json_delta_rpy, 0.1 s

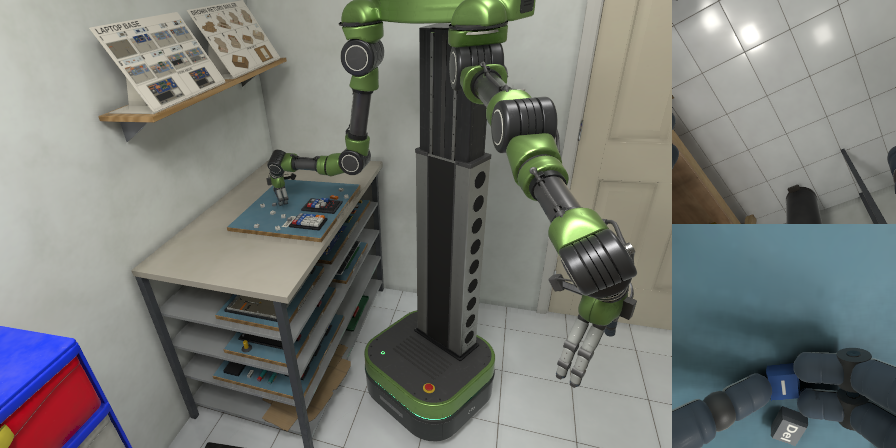R 250 -644 22, 0 0 -100, 25 97 0, 13, tips 0 -15 130, 12 14 131, -12 14 131. L 468 760 295, 0 0 -100, -100 0 0, 126, tips 0 75 145, 12 -74 147, -12 -74 147. Base. Camera 1117 954 906, -51 -70 -49, -77 63 -10

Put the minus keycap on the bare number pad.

{"right": {"position": {"x": 0.1, "y": 0.0, "z": 2.3}, "grip": 0.08}}
